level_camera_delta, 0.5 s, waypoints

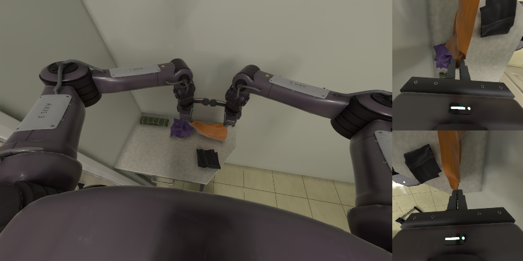R 151 549 392, -2 99 12, 15 -11 98, 2. L -36 549 422, 5 99 10, -15 11 -98, 9. Base. Head 9 57. Camera 1562, 0 84 54, 100 0 0

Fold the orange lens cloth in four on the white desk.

R491476498503500499498 L486476498503500500491
